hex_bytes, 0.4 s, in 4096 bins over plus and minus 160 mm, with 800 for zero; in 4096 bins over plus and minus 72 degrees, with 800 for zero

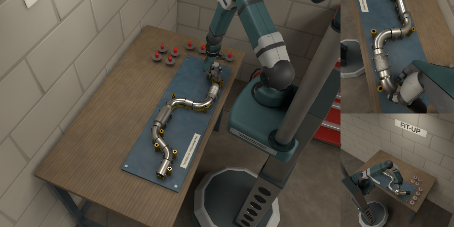R 247 1203 1174, 59 80 9, -79 60 -12, 18, tips 14 23 124, 15 68 125, 6 45 62. Base. Camera 2162, 0 80 60, 100 0 0

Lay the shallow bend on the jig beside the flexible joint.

7D88418817FD811808F79800800800800800800800800800800800800
